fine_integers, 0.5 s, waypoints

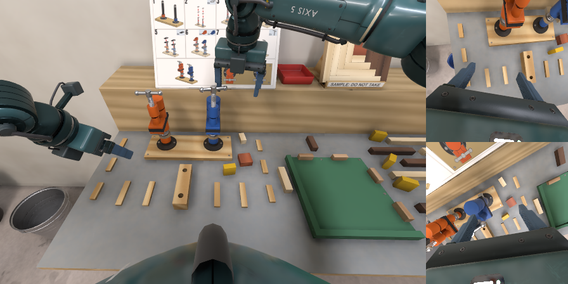R 564 -67 268, 21 -4 -98, -26 -97 -2, 92. L 418 253 182, 46 -18 -87, -35 -94 0, 91. Base. Head 0 44. Camera 112 1 501, 72 0 -69, 0 -100 0
56382,-6695,26811,30860,-4110,3355,9163,41792,25318,18182,29015,-5198,7697,9076,0,0,0,-11,7670

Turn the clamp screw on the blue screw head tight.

52376,-3072,26674,30831,-4106,3334,9084,41741,25272,18225,29025,-5199,7704,9076,-24,-16,-3,-12,7670
